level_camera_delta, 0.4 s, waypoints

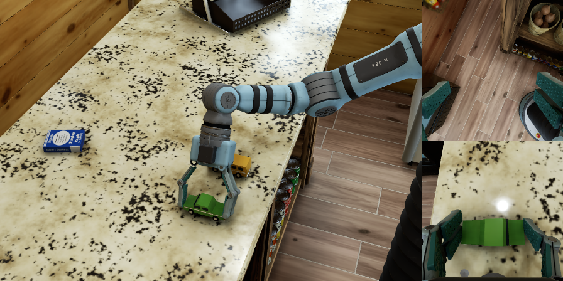R -12 857 792, -14 83 -55, -94 7 34, 91. L 312 748 305, -42 90 -9, -6 7 100, 120. Camera 1841, 0 65 76, 100 0 0

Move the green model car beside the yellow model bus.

R500507499500500500528 L500500500
